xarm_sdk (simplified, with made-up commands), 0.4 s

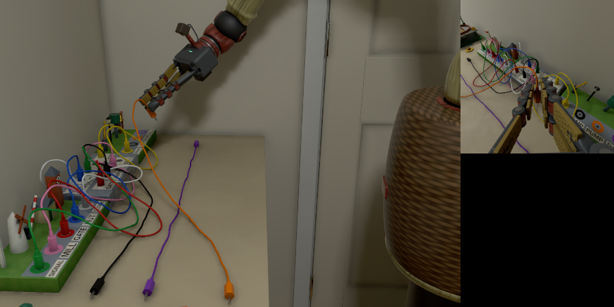R 722 -68 161, 54 64 -55, 76 -64 0, 13. Base. Camera 343 902 433, 19 -91 -36, -98 -20 -1
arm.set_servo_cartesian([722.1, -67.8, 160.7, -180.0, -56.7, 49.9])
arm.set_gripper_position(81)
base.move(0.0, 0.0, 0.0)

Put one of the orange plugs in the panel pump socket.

arm.set_servo_cartesian([788.1, -14.3, 157.0, -181.1, -77.7, 35.3])
arm.set_gripper_position(0)
base.move(0.2, 0.0, 0.0)
